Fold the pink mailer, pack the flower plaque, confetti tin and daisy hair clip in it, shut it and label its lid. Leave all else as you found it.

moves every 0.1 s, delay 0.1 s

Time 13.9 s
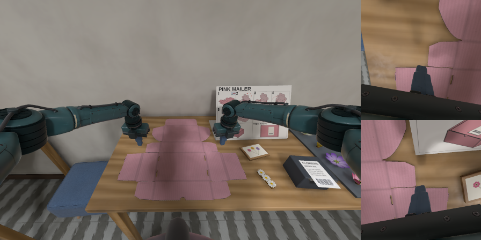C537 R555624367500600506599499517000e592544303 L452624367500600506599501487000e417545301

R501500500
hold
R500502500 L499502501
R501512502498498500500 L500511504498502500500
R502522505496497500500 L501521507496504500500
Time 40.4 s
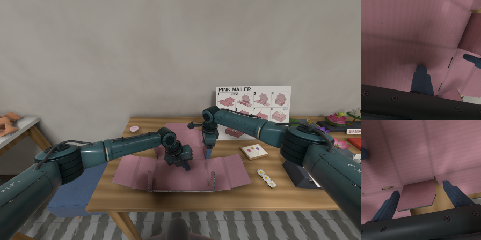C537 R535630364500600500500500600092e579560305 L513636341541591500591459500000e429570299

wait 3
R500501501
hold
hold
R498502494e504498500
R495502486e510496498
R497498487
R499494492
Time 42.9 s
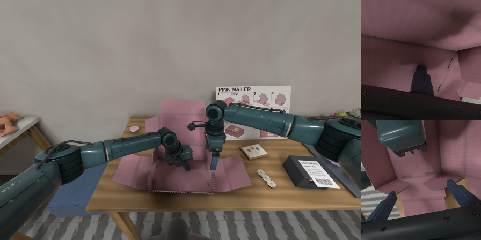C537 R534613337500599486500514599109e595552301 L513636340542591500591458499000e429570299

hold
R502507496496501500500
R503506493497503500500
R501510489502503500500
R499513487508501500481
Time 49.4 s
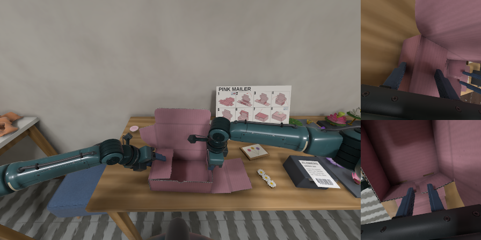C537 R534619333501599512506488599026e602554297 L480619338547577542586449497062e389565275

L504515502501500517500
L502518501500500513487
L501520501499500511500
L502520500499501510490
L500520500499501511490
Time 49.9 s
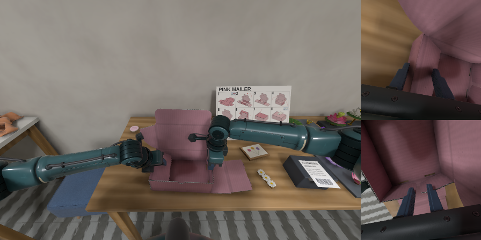C537 R534619333501600509507491599026e602554297 L480625339522587544597476498045e399568284

L500518500499501510485e514502510
L498515500500501509500
L499512499500501507500
L500509499499500504500
hold
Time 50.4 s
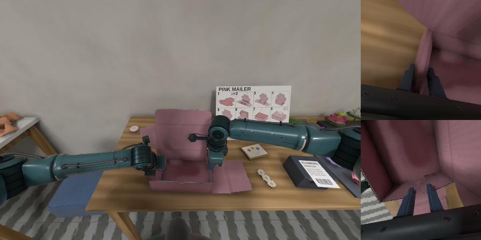C537 R534619333500600509507491599026e601554297 L478630338507589545600494497028e404568288

hold
L500506500499500500497
hold
L499506500499500501494
L494507500499500503500
L490507501499500505500
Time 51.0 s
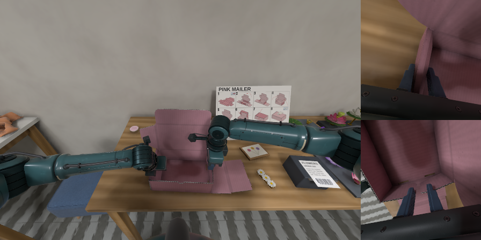C537 R534619333500600509507491599026e601554297 L478630338506589545600495497027e405568289

L490508501498500506500
L491508501
L490508501
L490507501499499503494
L490508501
L490509501
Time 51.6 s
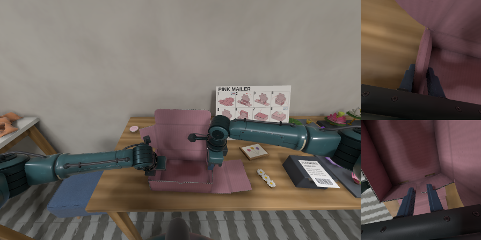C537 R533619333500600509507491599026e601554297 L477630338505589545600497496025e405568289

L490512501499499504504
L490516501
L490520501
L490524501
hold
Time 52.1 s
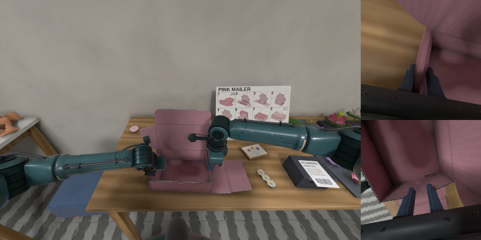C537 R533619334500600509507491599026e601554298 L477631339505589546600496496024e405569289

L490524501
hold
hold
L490516501497499504490
L491509501
L491507500
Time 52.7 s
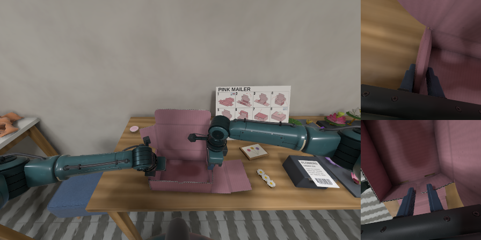C537 R533619334500600509507491599026e601554298 L477631339505588546600496496024e405569289

L492507500498499504490
L492507501498499504490
L493507501498500504491
L493507500499500504491
L494508500499499504492
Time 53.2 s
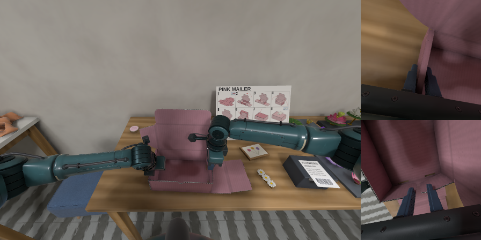C537 R534619333500600509507491599026e601554297 L476630339505589545600496496016e404568288

L497513500499499503495
L497517500499500502495
L497522500e503504500
L497525500e503506499
L497525500
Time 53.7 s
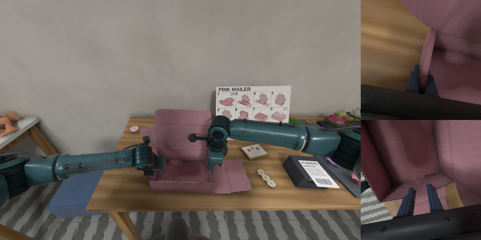C537 R534619334500600509507491599026e601554298 L476631339502589546600499496009e405568290

hold
hold
R501503498 L497522500497499500510
R501493498496502500482 L497521500497499500507
R501479496495511503500 L499511503
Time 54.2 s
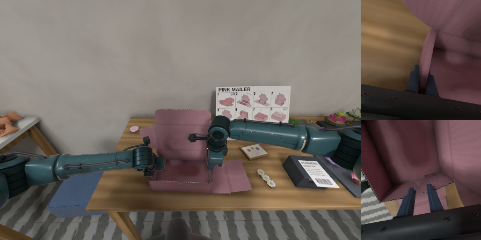C537 R534619333500600509507491599026e601554297 L475634338502590544600500497013e405569289

R502467494493520507500e512485495
R513471495492526509500e520488488
R525480497491528510500
R538491497491529510500
R545498499491529509500
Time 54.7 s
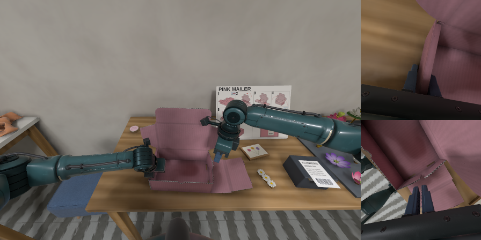C537 R540605330489599498543507590006e610549291 L476634338502590543600499497016e406569289

R548501500491529509500
R548502500491529509500
R546507500491529510500
R542513500492529510500
R535523502492529509500
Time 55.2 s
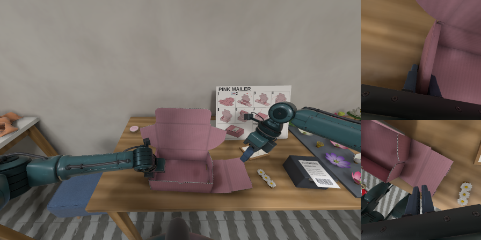C537 R565605329468594493580531551006e627550272 L476634338502590543600499497016e405569289

R529532503491528508500e508503482
R523535503492526508500e505504487
R517534502494522507500e503506491
R503532501497512504500
R488528502499504501500
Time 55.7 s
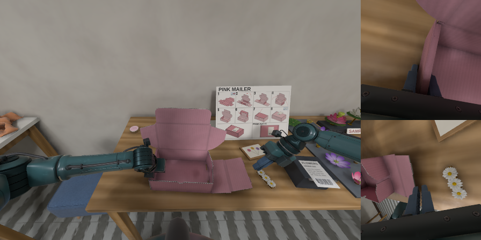C537 R580621330451587501587549501006e632552262 L476634338502590543600499497016e405569289

R482524502
R484519501
R491511501
R497504501
hold
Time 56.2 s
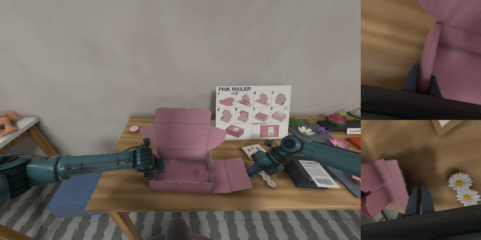C537 R573632330450586502586550497006e629557265 L476634338502590543600499497016e405569289

hold
R494499501500501500512
R488493501500501501528
R484475501500501501500
R480458502500501501534
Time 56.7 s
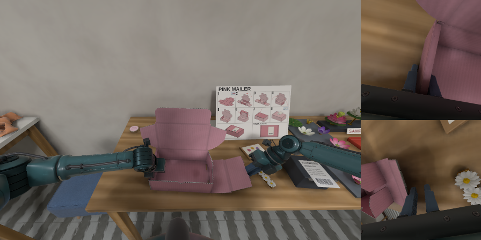C537 R571630330449586502586551496021e629557266 L476634338502590543600499497016e405569289

R476461503501501502500
R475473504503502502531
R472483505506504502500
R468490505509505502527
R466498505510506503500e498500504
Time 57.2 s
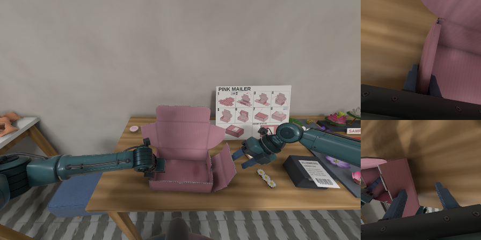C537 R557613332447584511584554496066e630553266 L476634338502590543600499497016e405569289

R467506505509506504515
R468510505509506505500
R470512504509506505486
R471510503509506506500
R472506503508506506475
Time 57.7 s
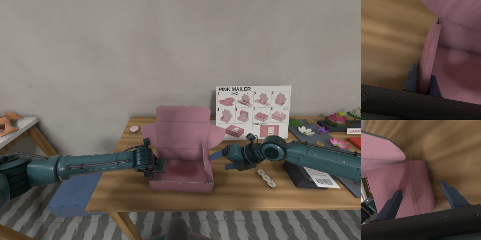C537 R539616334443575533579562496079e628556269 L476634338502590543600499497016e405569289

R474503503506504503500
R477502503504503501493
R486502503502502499500
R495501503501501498500
hold
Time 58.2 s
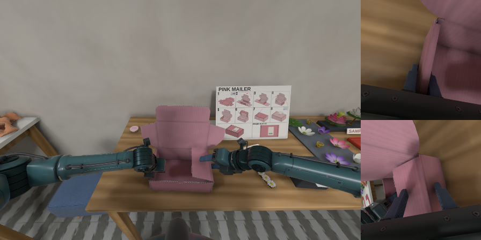C537 R529617335443569543576565496057e624563272 L476634338502590543600499497016e405569289

hold
R495504505501500491500
R493507507501501482505
R492510506501501479500e478504527
R494513503500500480497
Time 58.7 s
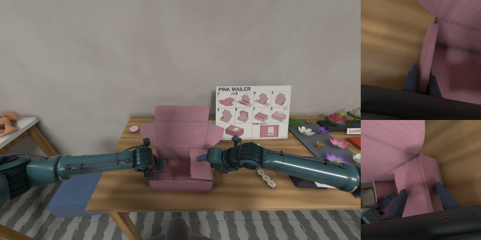C537 R528618336456578546586550496063e620565276 L475634338502590543600499497016e405569289

R497516502499500484500
R497518501498499488489
R499519501498499489500
R499520499498499489490
R501520499498500489489
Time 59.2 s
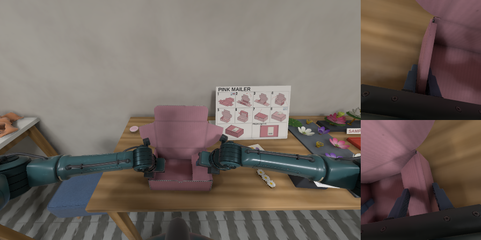C537 R528625337481587546597523496045e610566287 L475634339502590543600499497016e405569289

R500519499498499491490
R502516499498499492487
R503513499497499492490
R505510500498500493490
R510511500498500493490
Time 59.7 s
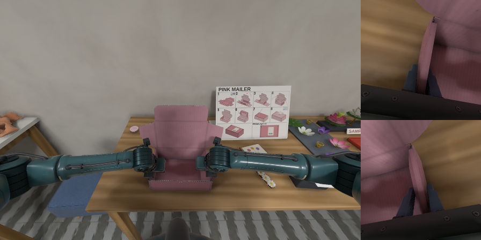C537 R530629337497589545600506496026e604568291 L475634339502590543600499497016e405569289

R510511500498500495490
R510511500497501495490
R509510500497501495490
R509510500498501495490e499498502
R509511500498501495490
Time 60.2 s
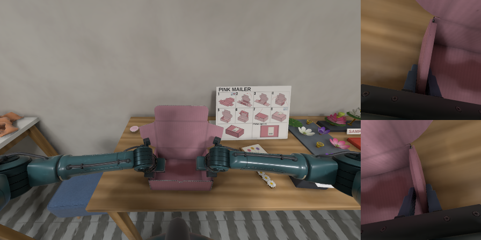C537 R531629337498589546600505497022e604568291 L476634339502590543600499497016e406569289

R509512500497501495490
R509515500497501495490
R508519500497501495490
R508523500
R508527500497501495491
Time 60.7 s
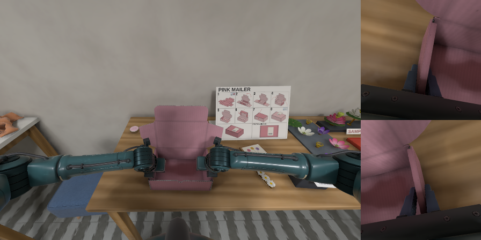C537 R531630337498589546600504497017e604567291 L475634339502590543600499497016e406569289

R506525499497501495492
R505519499497501497494
R503514500498500499495
R503514500498501499495
R503514500498501499495
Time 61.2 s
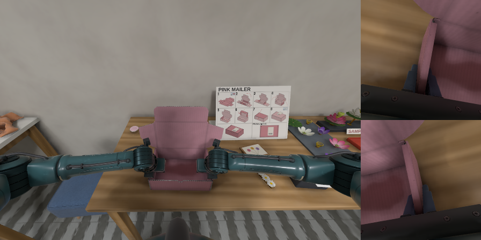C537 R532633337500589545600501497009e603568291 L475634339502590543600499497016e406569289

hold
hold
hold
R502514503498500499519 L498502503501499501512
R501511505499499499500 L498493503
R501496503499499500500 L499480500502499500500
